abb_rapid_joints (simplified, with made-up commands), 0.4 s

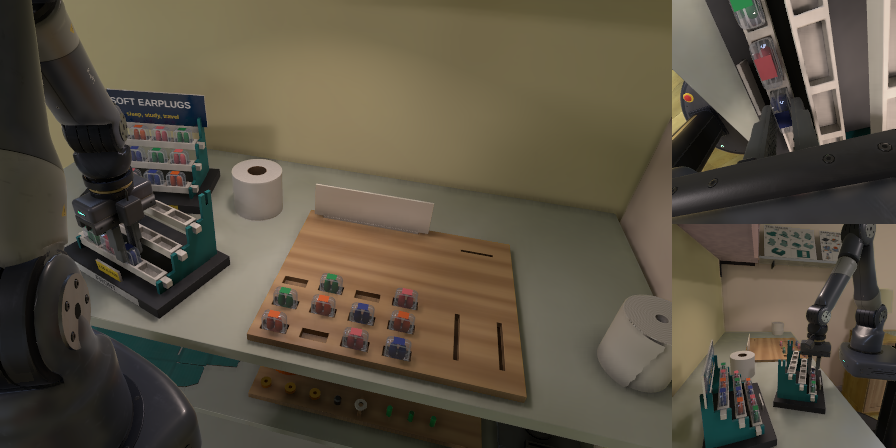R joints -40 36 110 0 33 -48, 328 229 811, 0 0 -100, 100 -3 0, 17. Torso joints 463. Base. Camera -40 -365 1320, 72 39 -58, 50 -86 5
MoveAbsJ [-40.4,35.9,110.4,0.1,33.5,-47.8], v10, fine, tool0;
g_MoveTo 17.5;
Set_torso [463.2];
Set_base [0.0,0.0,0.0];

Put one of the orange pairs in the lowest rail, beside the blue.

MoveAbsJ [-40.4,34.9,110.3,0.0,34.6,-47.8], v10, fine, tool0;
g_MoveTo 21.6;
